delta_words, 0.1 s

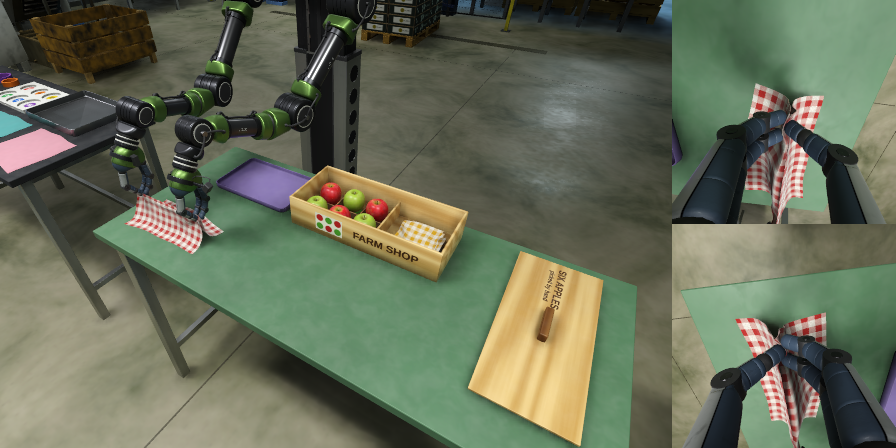R -590 681 982, 2 100 3, 55 -3 83, 0, tips 0 -7 145, 12 5 147, -12 4 147. L -391 680 862, 2 100 3, -50 3 -86, 0, tips 0 9 146, 12 -6 147, -12 -6 147. Base. Camera 772, 0 64 77, 100 0 0

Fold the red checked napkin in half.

R left 1 up 26 near 1 tipaway 0 open 1t500524486i500481490m500480489 L left 1 up 26 near 2 tipaway 0t500475486i500521489m500521489 B500500500
